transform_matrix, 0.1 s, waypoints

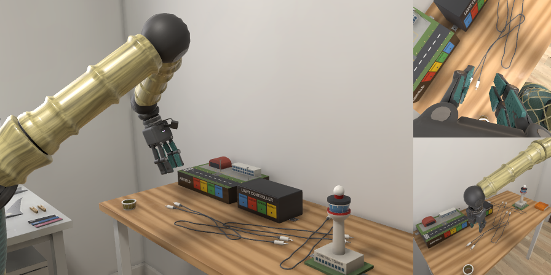R 737 -133 167, 16 -29 -94, -99 -10 -14, 44. Camera -357 -1248 594, 74 64 -21, 65 -76 -5
matrix: 0.051 -0.986 0.159 0.737 -0.951 -0.096 -0.293 -0.133 0.304 -0.136 -0.943 0.167; gripper: 0.044

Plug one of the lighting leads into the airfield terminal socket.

matrix: 0.068 -0.998 0.001 0.753 -0.998 -0.068 0.001 -0.121 -0.001 -0.001 -1.000 0.072
